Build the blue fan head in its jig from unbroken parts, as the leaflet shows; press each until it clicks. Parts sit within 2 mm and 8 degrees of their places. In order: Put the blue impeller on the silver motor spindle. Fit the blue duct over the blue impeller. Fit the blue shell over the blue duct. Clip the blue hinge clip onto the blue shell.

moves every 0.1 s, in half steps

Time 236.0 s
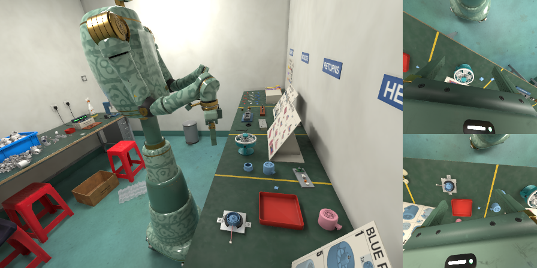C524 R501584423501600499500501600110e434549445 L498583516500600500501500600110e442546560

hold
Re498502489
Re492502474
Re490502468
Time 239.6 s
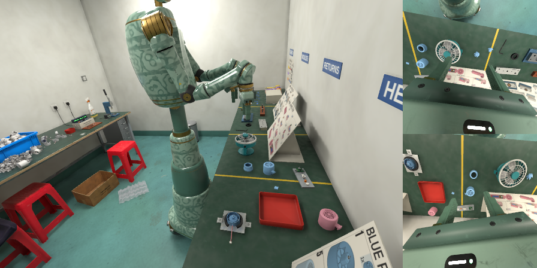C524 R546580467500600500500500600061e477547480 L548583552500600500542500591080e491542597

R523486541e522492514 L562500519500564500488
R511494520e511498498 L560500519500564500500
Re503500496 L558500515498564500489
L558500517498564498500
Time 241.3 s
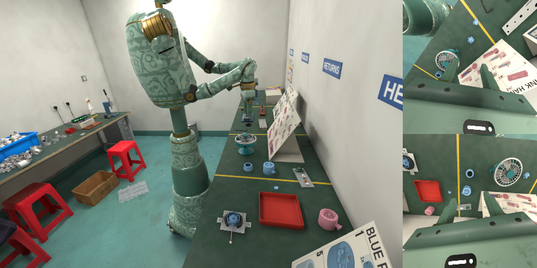C524 R548581471500600500500500600061e480548481 L572586560499600500596500528050e510530598

R500532500e502534502 L500530500e500534500
R500540500e500540500 L500540500e500542502
R500546500e499544496 L500548500e498544500
R498554500e497544491 L500552500e498544498
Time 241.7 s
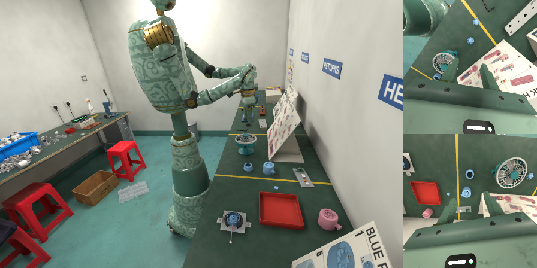C524 R549590471500600500500500600061e480557481 L572595560500600500596500528050e510538598

R498548500e499542496 L500546500e498544500
R498542500e500542498 L500542500e500544502
R500540502e502542500 L498542500e500544502
R500542500e502542500 L500542502e500544502
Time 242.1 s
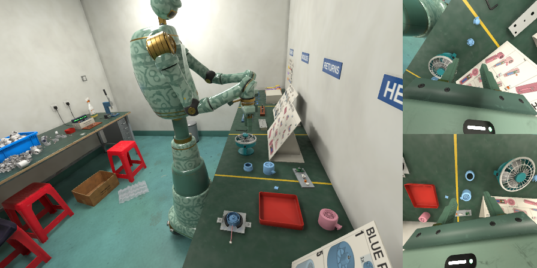C524 R548601471500600500500500600061e479566480 L572605560500600500596500528050e510548598

R500542500e502542500 L500542500e500544502
R498542500e500542500 L500542500e500544502
R498540500e502542502 L498540500e500544502
R500540500e502542500 L498540500e500544502
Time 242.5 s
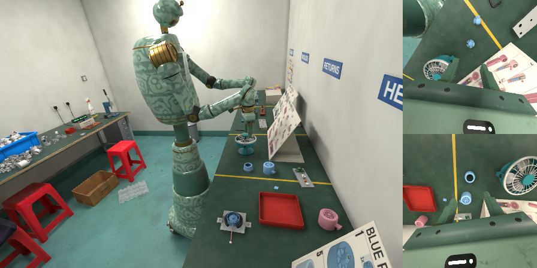C524 R548610471500600500500500600061e479576480 L572614560500600500596500528050e510558598

R500540500e502542500 L500540500e500544502
R500542500e502542500 L500542500e500544502
R498544500e500542500 L500542500e500544502
R498540500e502542500 L500540500e500544502
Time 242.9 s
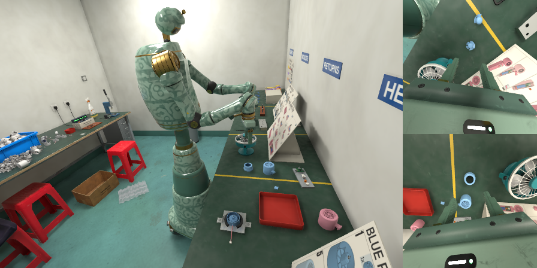C524 R548619471500600500500500600061e479585480 L572624560500600500596500528050e510567598

R500540500e503542496 L500540500e500544502
R500538500e503542496 L498538500e499544504
R498538500e501542496 L498540500e499544504
R498540502e502542498 L500540500e502544502
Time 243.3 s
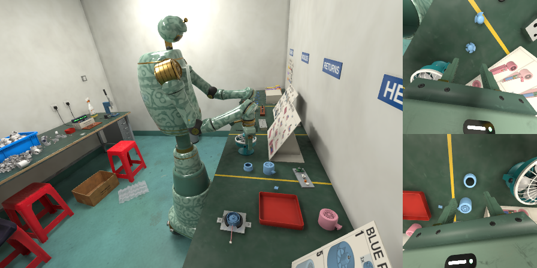C524 R548628471500600500500500600061e479595480 L572633560500600500596500528050e510577599

R500544502e502542500 L500542500e502546502
R500540500e504542503 L500540500e501546504
R500540500e502542502 L500542502e501546504
R500540500e504542503 L500540502e501544504
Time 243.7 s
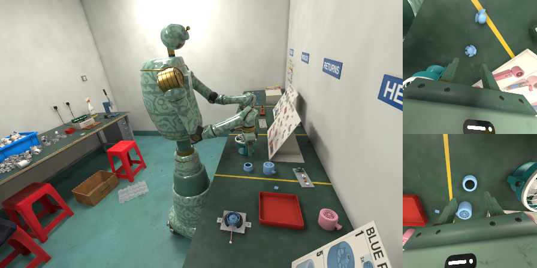C524 R549638471500600500500500600061e480604480 L572642560500600500596500528050e511587599

R498540500e502542502 L500540500e501544504
R498540500e502542498 L500540500e501544504
R498536500e503542496 L500536500e503544507
R500528500e507542505 L500528500e503544507
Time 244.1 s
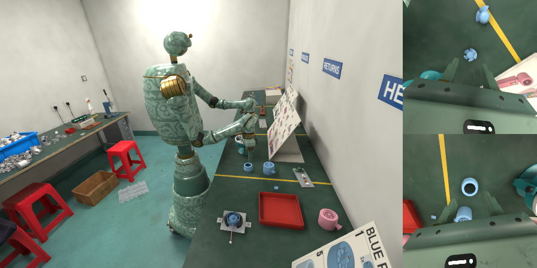C524 R548646471500600500500500600061e480614480 L572651560500600500596500528050e511597600

R500520500e508532512 L500518500e503536507
R500512500e505516507 L500510500e501518504
Re502504500
hold
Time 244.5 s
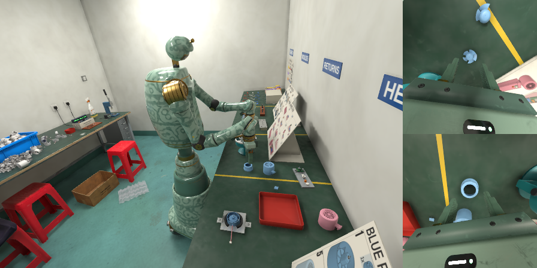C524 R549649471500600500500500600061e481618482 L572653560500600500596500528050e512602601

hold
hold
R496520501 L498516502500498498500
R494538501 L497532504498496498500
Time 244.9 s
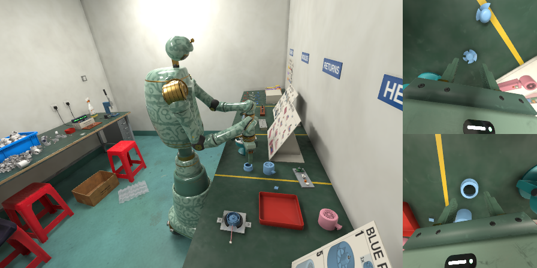C524 R548651471500600500500500600061e480618480 L572655560500600500596500529050e512602601

R492542497 L497538504
R496538497502500500500 L498538502500498500500
R498536500 L498534500
R498530500 L500526500
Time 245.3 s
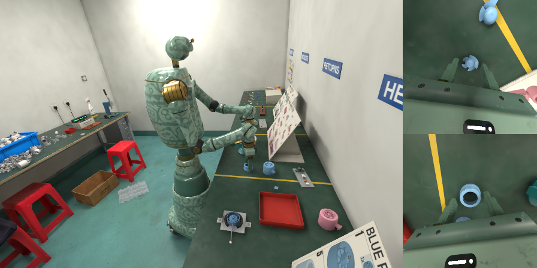C524 R548660471499600500500500600061e477620473 L572663561500600500595500530050e511603600

R498516500 L500514500
hold
hold
R500500500500500500497 L498500502500500500497
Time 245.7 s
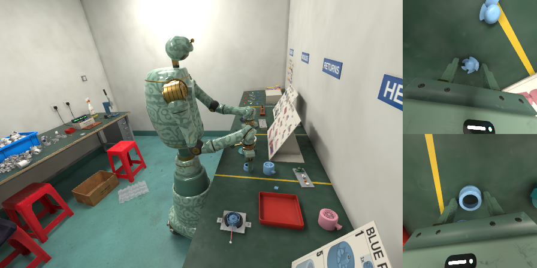C524 R548662471500600500500500600061e476620472 L572665561500600500595500530050e511603600

R500500500500500500496 L498500502500500500496
hold
R500498500500500500497 L500498500500500500497
hold
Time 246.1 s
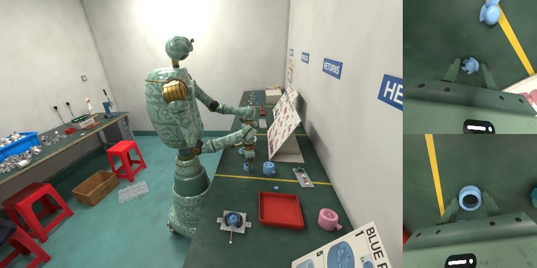C524 R548662471500600500500500600054e476620472 L572665561500600500595500530043e510603600

R498500500500500500497 L500500500500500500497
hold
R500500500500500500497 L500500500500500500497
hold
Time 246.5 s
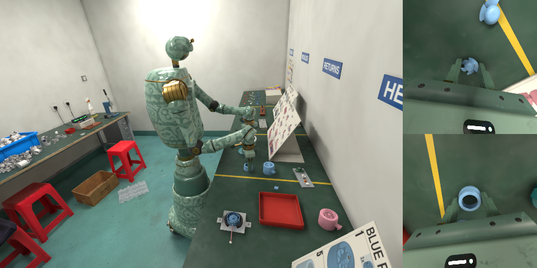C524 R548662471500600500500500600050e476620472 L572665561500600500595500530038e510603600

L500498500500500500497
hold
hold
L498500500
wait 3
Re499498473
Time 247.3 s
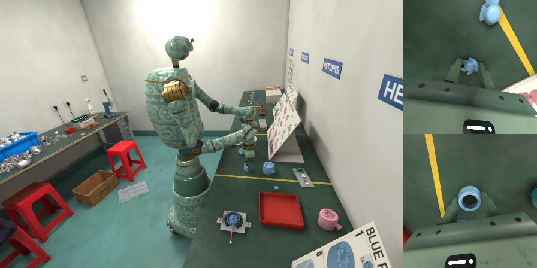C524 R548662471500600500500500600050e476620472 L572665561500600500595500530037e510603600

Re501496439
R498500498e504490421
Re509484414
R500498498500502500500e514476413
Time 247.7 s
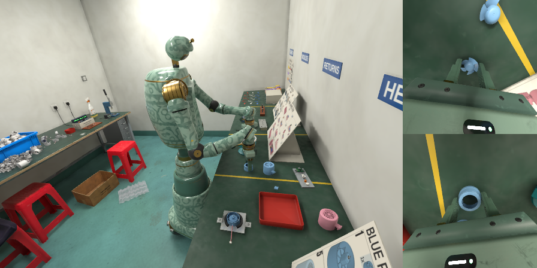C524 R548662471500600500499500600050e477618456 L572665561500600500595500530037e510603600

Re519470416
Re523464419
Re526458423
R498498498e531454428
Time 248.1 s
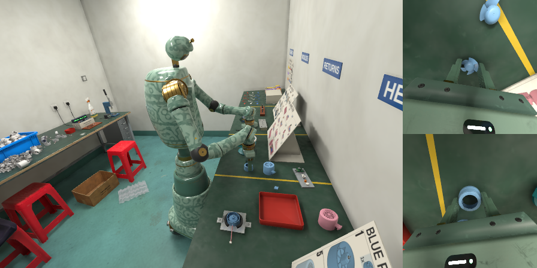C524 R548662471500600499500501600050e483610439 L572665561500600500595500530037e510603600

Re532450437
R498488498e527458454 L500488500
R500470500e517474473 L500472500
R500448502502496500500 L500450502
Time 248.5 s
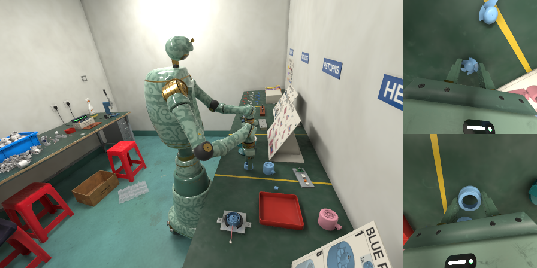C524 R547657471500600500499500600050e488602429 L572661561500600500595500530037e511603600

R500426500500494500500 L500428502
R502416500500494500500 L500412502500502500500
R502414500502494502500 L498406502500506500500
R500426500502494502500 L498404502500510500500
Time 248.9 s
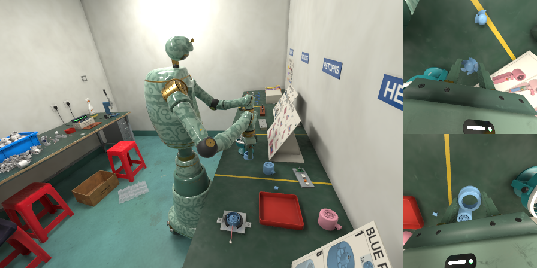C524 R548640471500600500494500600050e493595424 L571642561501600499596499527037e512601603

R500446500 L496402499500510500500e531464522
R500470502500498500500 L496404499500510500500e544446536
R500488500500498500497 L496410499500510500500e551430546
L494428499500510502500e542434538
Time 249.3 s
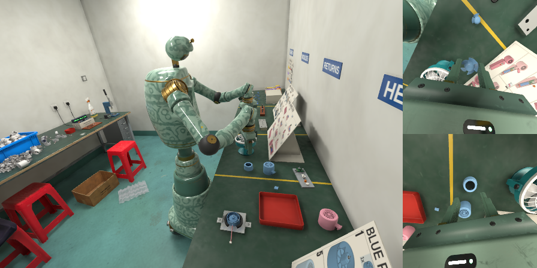C524 R548634471500600500492500600045e495591421 L570622561502600500598498520037e521590611

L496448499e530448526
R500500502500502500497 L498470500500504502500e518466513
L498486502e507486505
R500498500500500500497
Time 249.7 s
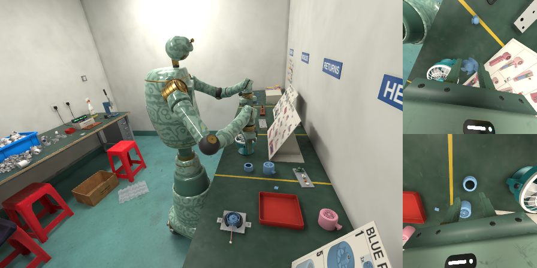C524 R548634471500600500493500600039e496591422 L570616561501600500598499518037e525583615

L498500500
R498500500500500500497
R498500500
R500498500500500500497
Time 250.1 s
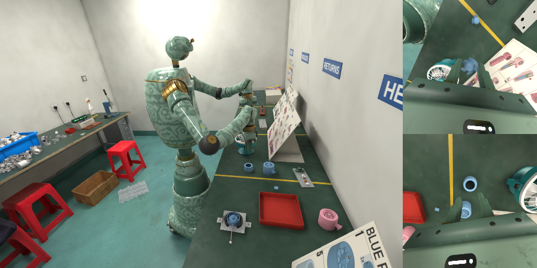C524 R548634471500600500493500600033e495591421 L570617561500600499598500518037e525583614

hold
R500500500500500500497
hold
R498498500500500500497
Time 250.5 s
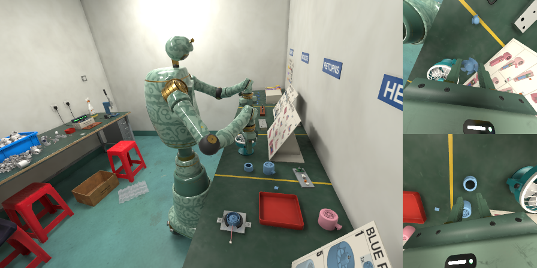C524 R548634471500600500493500600027e496591421 L570617561500600499598500518037e525583614

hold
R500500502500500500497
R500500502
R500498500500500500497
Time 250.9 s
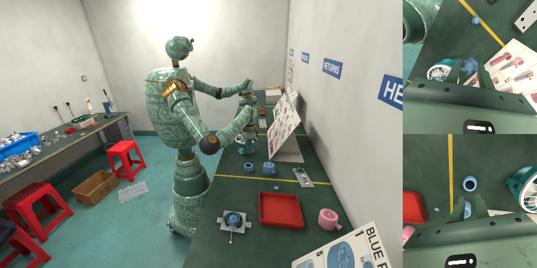C524 R548634471500600500493500600021e496591422 L570617561500600499598500518037e525583614

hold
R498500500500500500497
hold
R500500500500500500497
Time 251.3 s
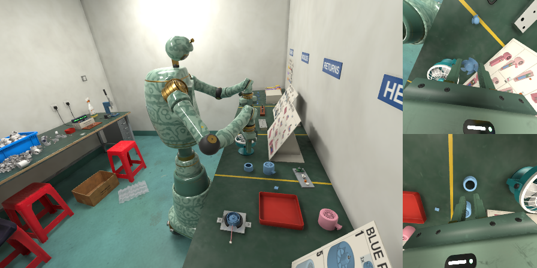C524 R548634471500600500493500600018e496591421 L570617561500600499598500518037e525583614

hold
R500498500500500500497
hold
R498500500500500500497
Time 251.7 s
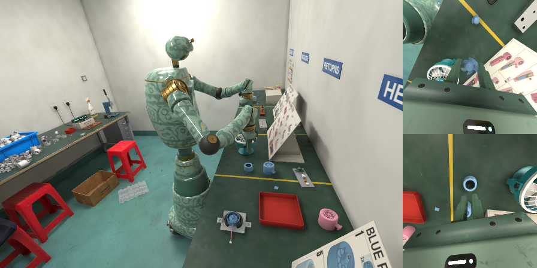C524 R548634471499600500493500600009e496590421 L570617561500600499598500518037e525583614

hold
R500498502500500500497
R500498502
R498506500500500500540
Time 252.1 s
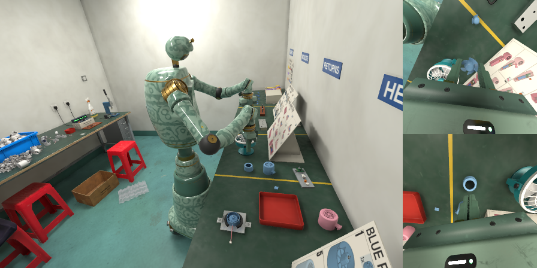C524 R548634471499600500493500600005e496590422 L570617561500600499598500518037e525583614

R498524500500500500540
R500544500500500498540
R500564502498500498519
R498572502
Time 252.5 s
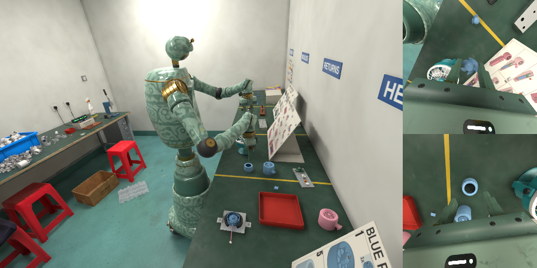C524 R548646471500600500493500600061e493595424 L570617561500600499598500518037e525583614

R498562502e478532522
R498542500
R498520500
hold
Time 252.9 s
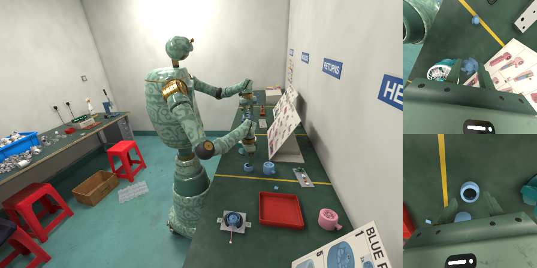C524 R548653471500600500493500600061e490600427 L570617561500600499598500518037e525583614

hold
hold
hold
R498512500
R498524500
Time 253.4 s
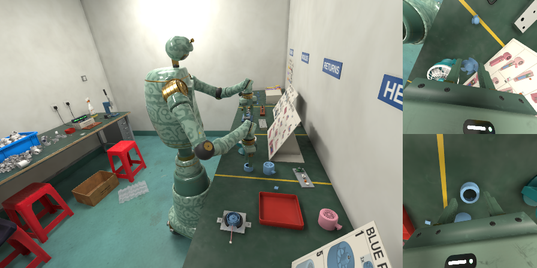C524 R548655471500600500493500600061e489600428 L570617561500600499598500518037e525583614

R498526500500498500500
R500524500
R500524500
R498522502
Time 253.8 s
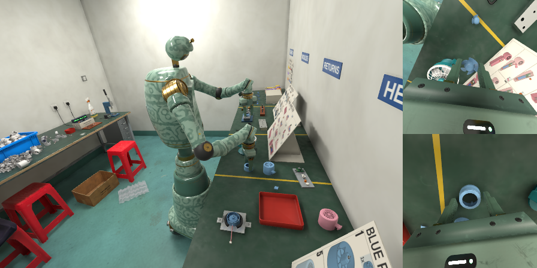C524 R548661471500600500493500600061e488602429 L570617561500600499598500518037e525583614

R498512500
hold
hold
R500498500500500500497
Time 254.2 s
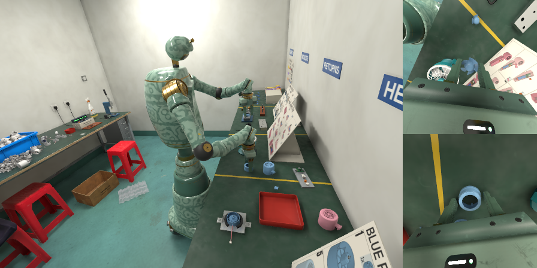C524 R548662471500600500493500600061e488602430 L570617561500600499598500518037e525583614

R500500500500500500496
R500500500500500500497
hold
R500498500500500500497
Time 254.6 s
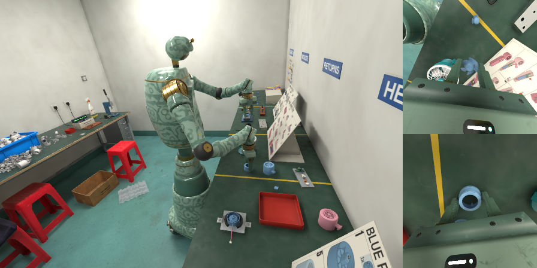C524 R548662471500600500493500600052e488602430 L570617561500600499598500518037e525583614

hold
R498500500500500500497
hold
hold
hold
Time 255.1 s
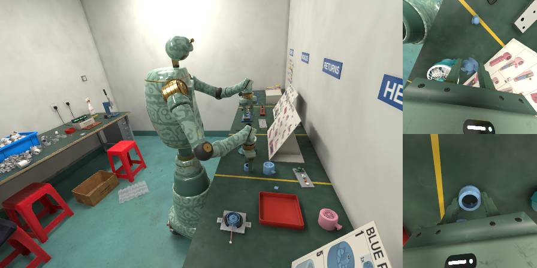C524 R548662471500600500493500600050e488602430 L570617561500600499598500518037e525583614

R500482502
R500460502
R500436500
R500420500
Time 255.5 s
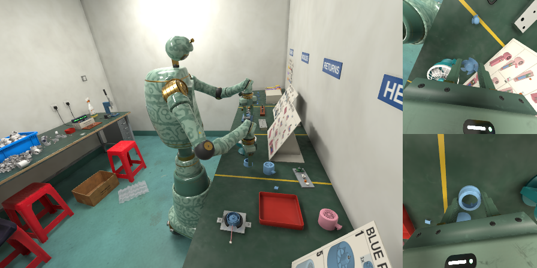C524 R548651471500600500493500600050e489600427 L570617561500600499598500518037e525583614

R502414500500498500500
R502418500
R500434500e523472486
R500456500
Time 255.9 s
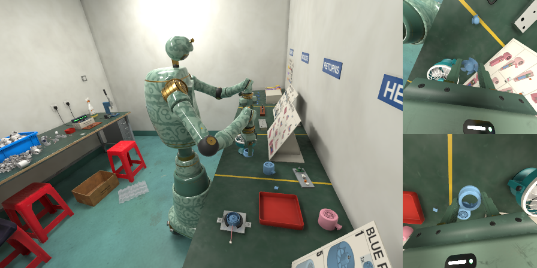C524 R548636471501600500491500600050e494593422 L570617561500600499598500518037e525583614

R500478500
hold
R500498500
hold
hold
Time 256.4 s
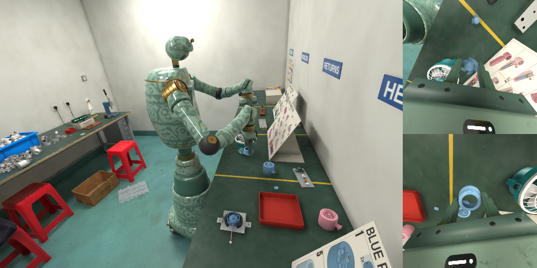C524 R548634471500600500491500600050e496591422 L570617561500600499598500518037e525583614

B500496494
B501490484
L499498496 B502483473
R499500496 B502477462
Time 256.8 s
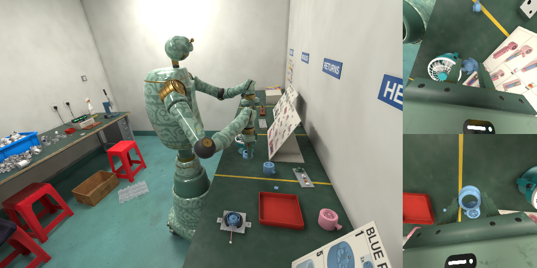C524 R544634460500600500498500600050e491591416 L572617548500600499599500511037e529583607

B502471453
B502465444
B501460436
B501456430
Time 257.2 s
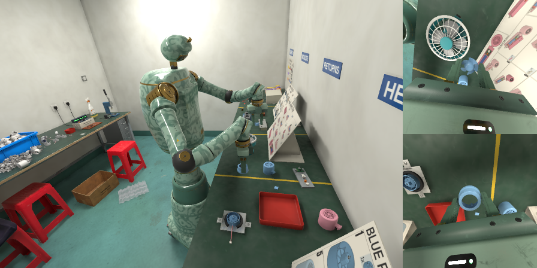C524 R530634428500600500516500599050e471591395 L573617510500600499600500493037e540583578

B502453426
B502452424
B502452423
B502452423
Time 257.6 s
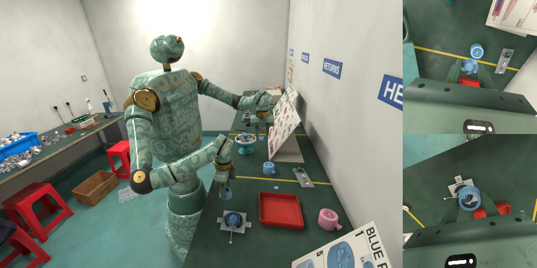C524 R507634395500600500535500594050e438591373 L566617467500600499596500473037e548583535

B501453425
B501456430
B502460436
B502465443
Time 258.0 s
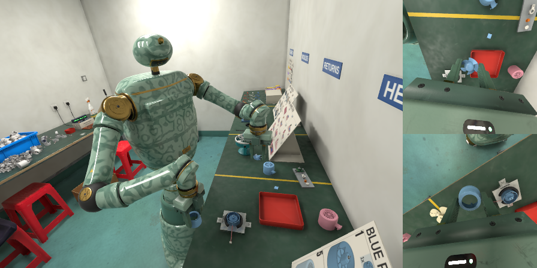C524 R472634364500600500556500583050e404591360 L546616420500600500587500451037e546583494

B502470452
B502476462
B501482473
B501489484
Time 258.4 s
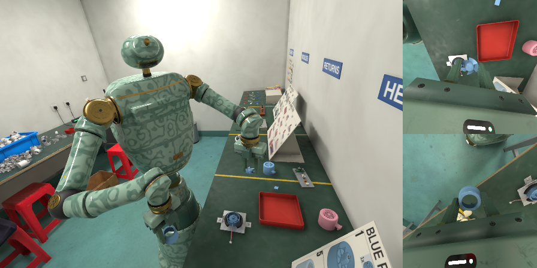C524 R454634353500600500565500576050e384591356 L534616401500600500582500442037e541583472

hold
hold
hold
hold
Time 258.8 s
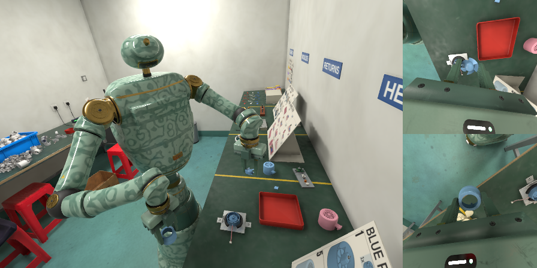C524 R454634353500600500565500576050e382591356 L534617401500600499582500442037e540583470

hold
hold
hold
L491512494
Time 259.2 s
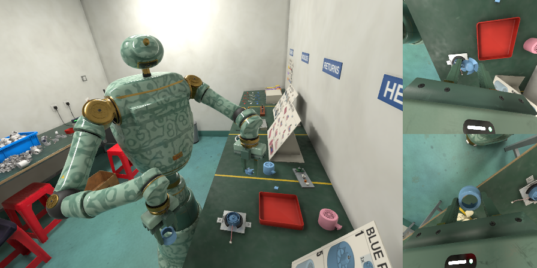C524 R454634353500600500565500576050e382591356 L534617400500600499582500442037e540583470

L479528484
L464548475500502498500
L455562467499502496500
L448568464499502496500
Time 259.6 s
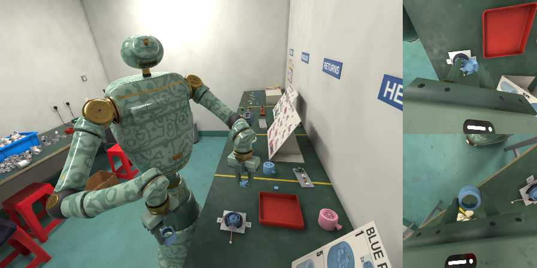C524 R454634353500600500565500576050e382591356 L525628394501600499581498441037e533589466

L446570462499502496500
L448570462499502496500
L451564465
L462550473498502498500
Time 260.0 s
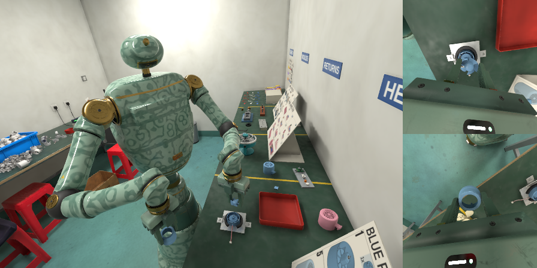C524 R454634353500600500565500576050e382591356 L516642387504600500580497440037e521595459

L475532481498502498500
L487516492
hold
L500500502
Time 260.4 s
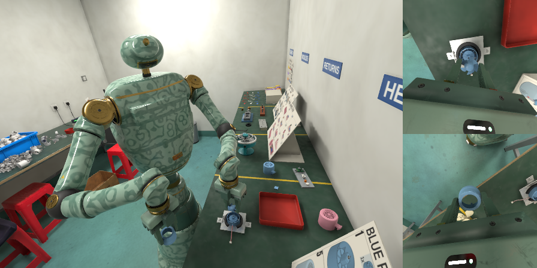C524 R454634353500600500565500576050e382591356 L513646384505600499579496439037e518595457

hold
L500502500500500500493
L500518500
L500534502498498498500
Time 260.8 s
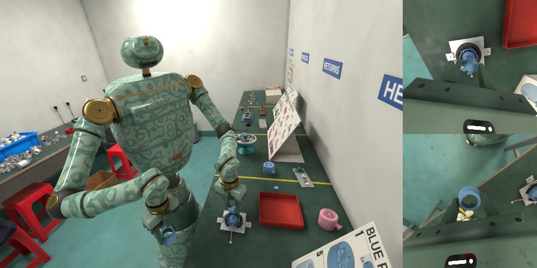C524 R454634353500600500565500576050e382591356 L513649384505600499580496440037e517596457

L498536502
L498528502
L498524502
L500520500
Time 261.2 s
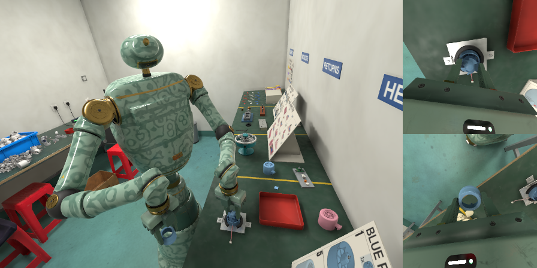C524 R454634353500600500565500576050e382591356 L513655384506600499580495440037e516597457

L500510500
hold
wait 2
L500500500
L500504500
